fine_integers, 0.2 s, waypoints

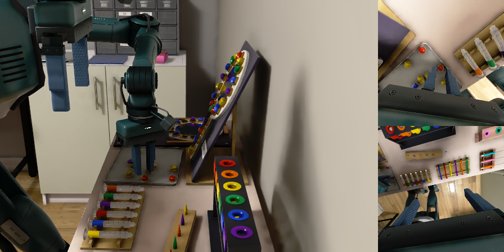R 301 -294 1122, 0 0 -100, 0 -100 0, 110. L 364 34 839, 0 0 -100, -83 -55 0, 22. Base. Camera 458 -885 1290, 1 94 -35, 100 -1 1
30071,-29376,112156,31415,-1,-3,11000,36424,3433,83885,27676,-14819,23,2200,0,0,0

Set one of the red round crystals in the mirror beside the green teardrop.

30065,-29364,112171,31414,-1,-1,11000,36383,3488,83930,27677,-14822,23,2200,-5,4,1
